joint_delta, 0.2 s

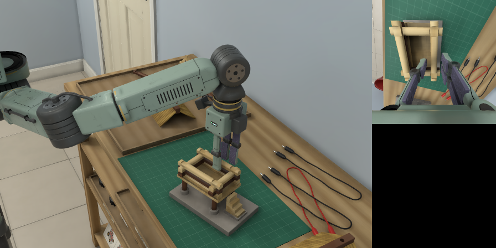R joints 83 105 -79 66 -80 106 -123, 630 -455 120, 0 0 -100, 95 33 0, 32. Torso joints 591. Base. Camera 159 -1139 779, 39 73 -56, 88 -47 1

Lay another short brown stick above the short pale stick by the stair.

R489513506491508512509486 B500500500
